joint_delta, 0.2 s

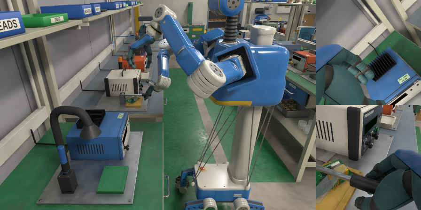R joints 76 49 -100 120 -138 105 16, 518 -202 43, 57 0 -82, 0 -100 0, 15, tips 15 32 124, 21 62 126, 4 63 125. L joints 68 78 -23 120 83 -102 54, 493 242 395, 0 0 -100, -100 0 0, 43, tips 15 -17 125, 21 -74 126, 4 -75 125. Torso joints 587. Base. Camera 396 1168 655, 3 -90 -44, -100 -2 -2

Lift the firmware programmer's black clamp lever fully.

R497500503500498502499492t500504500i500494500m500496500 L498500500501500501500494t500498500i500504500m500504500 T501 B500500500
